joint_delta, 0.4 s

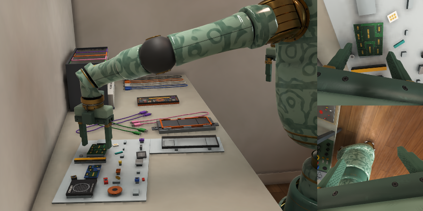R joints 102 61 -109 128 -126 91 -139, 379 -254 890, -1 0 -100, 0 -100 0, 110. L joints 73 65 -82 63 112 -84 -39, 490 548 802, 0 0 -100, -88 -48 0, 74. Torso joints 296. Base. Camera -504 1121 1285, 73 -61 -31, -65 -76 -3

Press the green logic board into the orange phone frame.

L502500495497501504654500 B500500500
